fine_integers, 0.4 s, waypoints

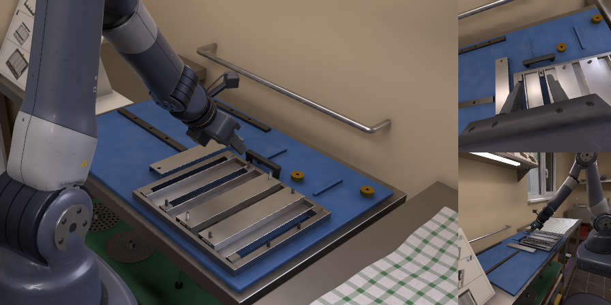R 512 104 108, 66 4 -75, 7 -100 1, 49. Base. Camera -200 -623 694, 60 61 -51, 73 -68 5
51207,10421,10838,-29179,-1009,-11136,4851,0,0,0

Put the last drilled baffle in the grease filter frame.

53329,21615,6524,-29029,4,-12037,4851,2,6,1
